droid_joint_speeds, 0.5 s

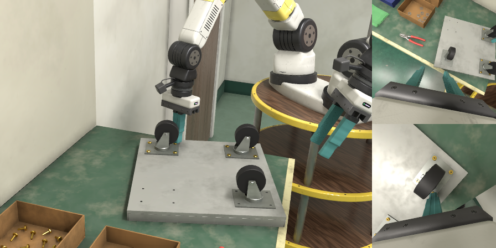R joints -15 45 -5 103 -9 31 -4, 607 -45 50, 5 2 -100, 39 -92 0, 0. L joints 98 43 83 108 -41 51 -32, 516 435 229, 36 -20 -91, -48 -88 0, 56. Camera 1245 1062 655, -47 -79 -40, -87 49 6

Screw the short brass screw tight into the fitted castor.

[0.20, -0.07, 0.24, -0.01, -0.25, 0.10, -0.63, 1.00, 0.02, 0.00, 0.01, 0.01, 0.00, 0.00, 0.00, 0.49]
